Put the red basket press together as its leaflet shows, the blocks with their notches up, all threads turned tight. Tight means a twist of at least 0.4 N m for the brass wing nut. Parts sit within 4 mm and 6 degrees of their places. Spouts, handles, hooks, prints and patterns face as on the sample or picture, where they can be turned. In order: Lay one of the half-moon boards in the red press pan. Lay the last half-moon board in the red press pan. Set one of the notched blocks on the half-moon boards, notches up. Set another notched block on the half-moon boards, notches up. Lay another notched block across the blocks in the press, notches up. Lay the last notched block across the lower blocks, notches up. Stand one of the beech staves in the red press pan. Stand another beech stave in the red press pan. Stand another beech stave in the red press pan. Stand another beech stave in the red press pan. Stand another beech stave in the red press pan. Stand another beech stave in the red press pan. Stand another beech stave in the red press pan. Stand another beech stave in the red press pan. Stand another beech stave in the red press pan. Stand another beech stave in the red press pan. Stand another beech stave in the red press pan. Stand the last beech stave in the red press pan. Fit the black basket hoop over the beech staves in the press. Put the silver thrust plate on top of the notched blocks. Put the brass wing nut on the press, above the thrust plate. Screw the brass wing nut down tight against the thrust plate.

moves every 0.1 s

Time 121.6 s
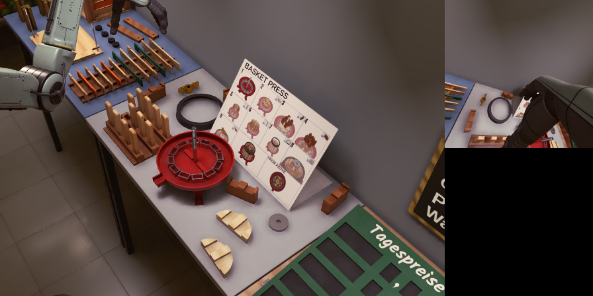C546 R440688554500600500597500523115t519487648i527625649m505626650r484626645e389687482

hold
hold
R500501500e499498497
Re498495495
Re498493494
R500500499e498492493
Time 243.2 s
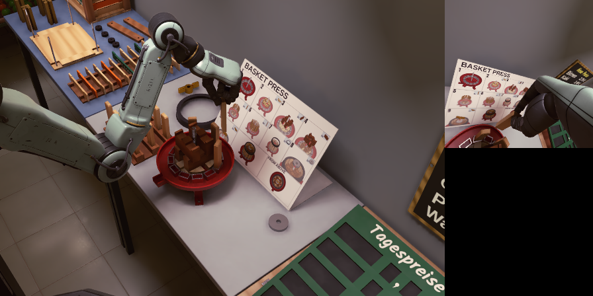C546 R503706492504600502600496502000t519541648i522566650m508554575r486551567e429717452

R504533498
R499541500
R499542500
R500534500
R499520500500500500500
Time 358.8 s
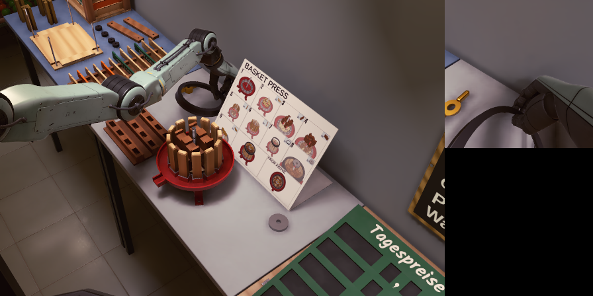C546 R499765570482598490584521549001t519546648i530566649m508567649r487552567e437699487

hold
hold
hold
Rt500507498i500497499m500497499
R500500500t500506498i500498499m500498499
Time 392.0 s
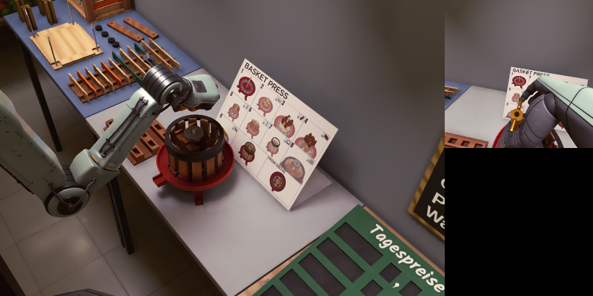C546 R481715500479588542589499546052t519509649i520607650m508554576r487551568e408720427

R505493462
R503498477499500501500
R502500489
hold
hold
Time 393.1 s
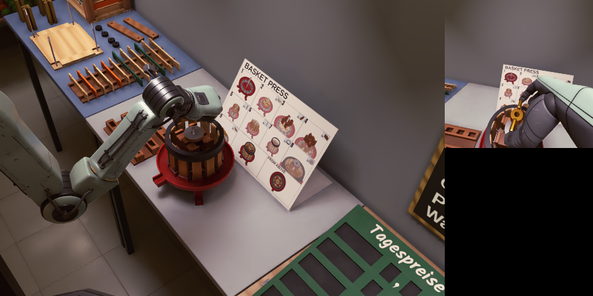C546 R482714488478588541589501546052t519509649i520607650m508554576r487551568e408720423

R499503498500501500500
R499507498
R499509499
R499510500
R500511500
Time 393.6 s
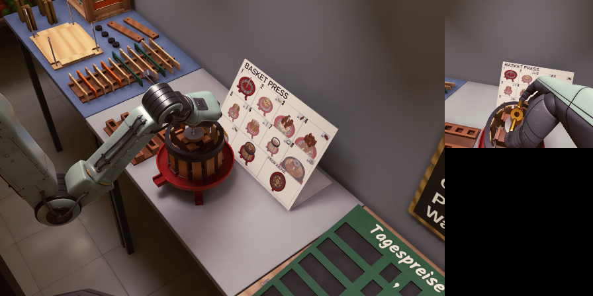C546 R481718488478588541589501545052t519509649i520607650m508554576r487551568e405721422

R500511500
R500511500
R500510500
R500507499
R500503499
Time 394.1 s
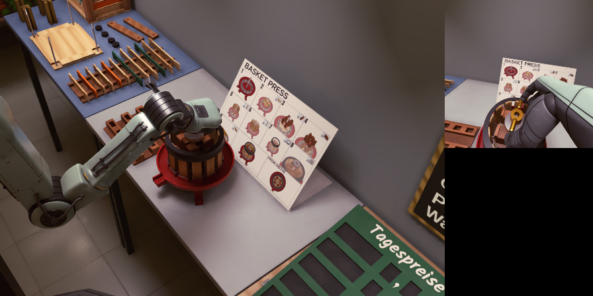C546 R482724488478588542589501545052t520509649i520607650m508554576r487551568e402722421

R500501500
R500500500
hold
hold
Rt500508500i500492500
R500499499500501501500t500499500i500499500
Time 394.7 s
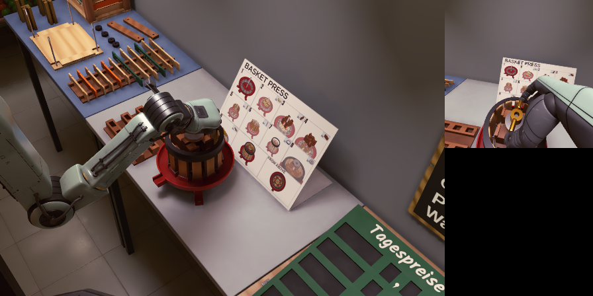C546 R481724488478588542589501545053t519509649i520607650m508554576r487551568e401722421

Ri500501500
R500499499500501500500
R500496500500500500500t500499500i500501500
R500492500500499500500
R500485500t500495500i500505500m500500501r500500501
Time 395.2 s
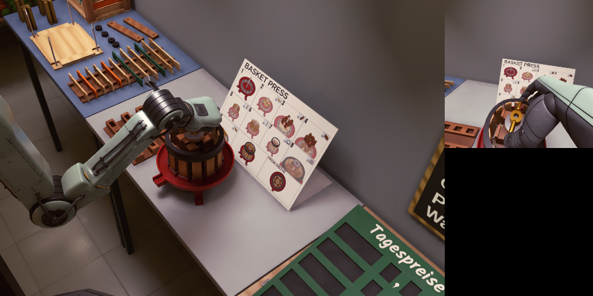C546 R482721488478588542589501545056t519507649i520609650m508554576r487551568e402721421

R500480500t500490500i500509500m500499506r500498505
R500484500t500489500i500509500m500498509r500499506
R500490500i500504500m500498509r500499507
R500495500m500500507r500499506
Ri500498500r500498505
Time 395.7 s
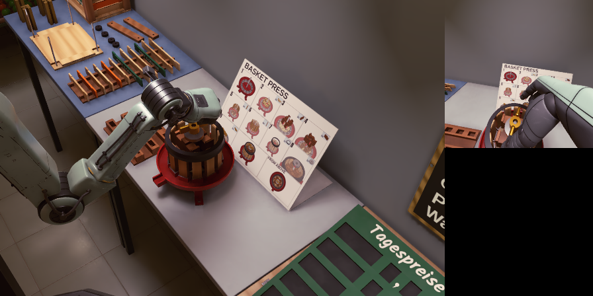C546 R482715488478588542589501545072t519495649i519618650m508552587r487549577e407720423

Rm500501503r500499503
hold
Rt501500500i500501500m500500501
Rt521509502i501509497m500500506r500500502
Rt555542494i506528488m498513538r500499519
Rt568575474i509539479m497564560r496530556
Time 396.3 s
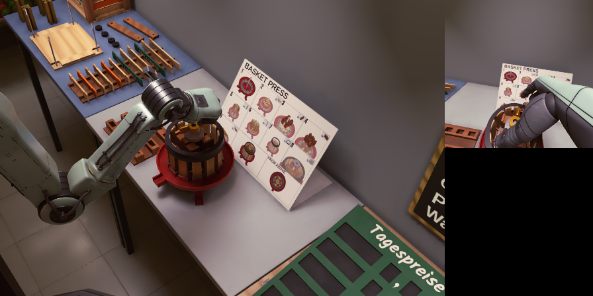C546 R482715488478588542589501545064t546508650i521630646m507553604r487547585e407720423

Rt542596452i511542470m498616532r492591555
Rt496588447i509526478m500612489r492615518
Rt477554467i506512488r495591477
Rt481521488m501513490r499529484
Rt492502501i497488512m500490508r500505495
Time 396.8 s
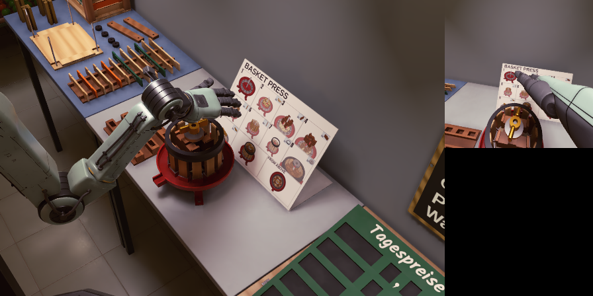C546 R482715488478588542589501545036t575620591i534671617m505680626r478668623e407720423

Rt495485510i489454532m499442525r501472517
Rt487468514i489416534m500394500r505415512
Rt475454509i495405516m502398460r508390470
Rt463449497i499440502m503440445r507421438
Rt473465492i500475496m502482465
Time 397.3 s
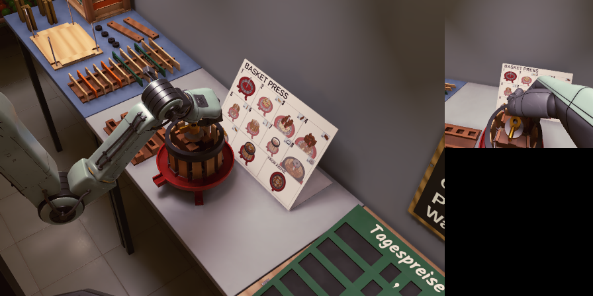C546 R482715488478588542589501545000t545573604i523568652m507556605r486551602e407720423

Rt484480495i500494499
Rt494496496m501499493r500500495
Rt497497497i500495499m500500495
R499500499497504499500i500495499
R497500497494508497500i500498499
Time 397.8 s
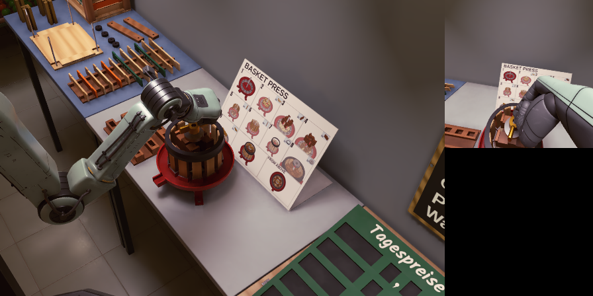C546 R482715488480589541590501543000t528553597i523559650m508553590r486548580e406721423

R495501496490512496500i500498499
R494502495486516496500
R495503494485518495500i500497499
R496505494484519496500
R496507494483519498500i500499500
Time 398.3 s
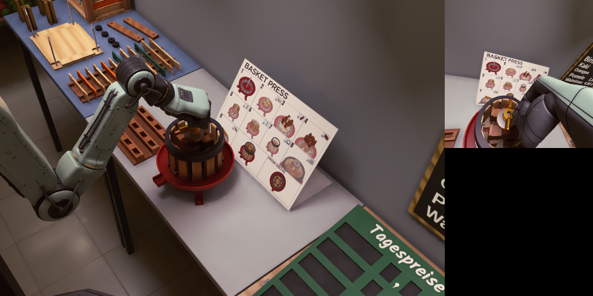C546 R480717484496598521599501514000t528553596i523556648m508552590r486548580e402721426

R496508495484519499500
R497507497487515499500i500502501
R498506498490511500500
R499508498494506501500
R499511500
